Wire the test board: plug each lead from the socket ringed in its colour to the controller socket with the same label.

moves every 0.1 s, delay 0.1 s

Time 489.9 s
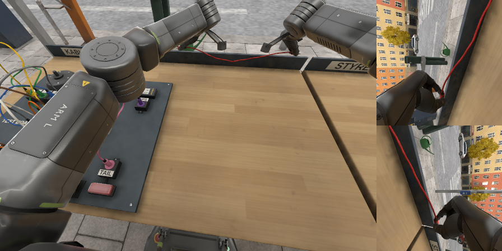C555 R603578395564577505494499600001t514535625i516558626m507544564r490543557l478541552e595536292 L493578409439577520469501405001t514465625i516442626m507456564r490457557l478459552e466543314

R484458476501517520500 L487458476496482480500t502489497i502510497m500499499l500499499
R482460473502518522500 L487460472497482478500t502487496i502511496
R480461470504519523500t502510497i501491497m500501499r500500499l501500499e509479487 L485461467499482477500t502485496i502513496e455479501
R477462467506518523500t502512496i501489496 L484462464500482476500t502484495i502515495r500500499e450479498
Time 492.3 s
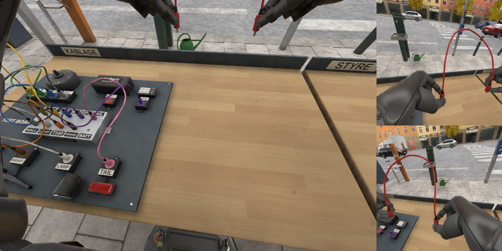C555 R537531336434574512519500598002t515535624i516559626m507545563r490543556l478542551e623529264 L492531341567574497496500400001t516464624i516441626m507455563r490457556l478458551e398544301

hold
hold
L500499499
hold
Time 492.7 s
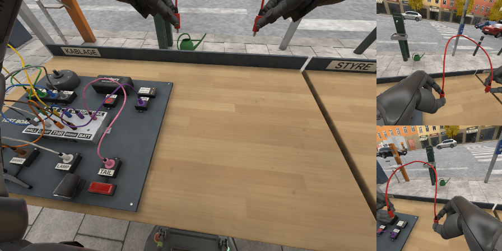C555 R537531336434574512519500598002t516535624i516559626m507545563r490543557l478542551e623529264 L493531341567574497496500400001t515464624i516441626m506455564r490457556l478458551e398544302

hold
Rt500508497i501491497 Lt500490497
hold
B498502500
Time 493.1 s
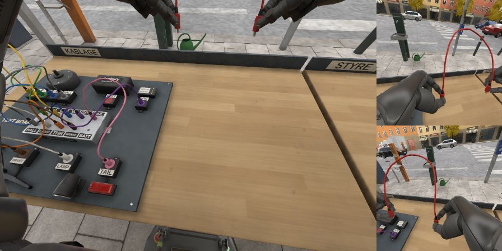C555 R537531336434574512519500598002t515535624i516559626m507545563r490543557l478542551e623529264 L493531341567574497496500400001t515464624i516441626m506455564r490457556l478458551e398544302

B494509500
B487519500
B481529499
B475537500
